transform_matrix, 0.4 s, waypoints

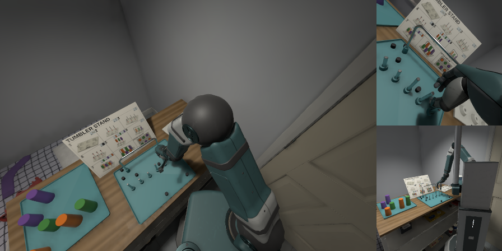R 311 396 120, 0 1 -100, 57 82 0, 25, tips 15 27 124, 24 67 125, 6 67 125. Base. Camera 13 187 862, 60 12 -79, 20 -98 0
matrix: -0.822 0.569 -0.003 0.311 0.569 0.822 0.005 0.396 0.005 0.002 -1.000 0.120; gripper: 0.025; thumb: 0.015 0.027 0.124; index: 0.024 0.067 0.125; middle: 0.006 0.067 0.125
base: 0.000 0.000 0.000

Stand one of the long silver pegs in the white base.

matrix: -0.823 0.568 -0.005 0.310 0.568 0.823 0.005 0.397 0.007 0.001 -1.000 0.067
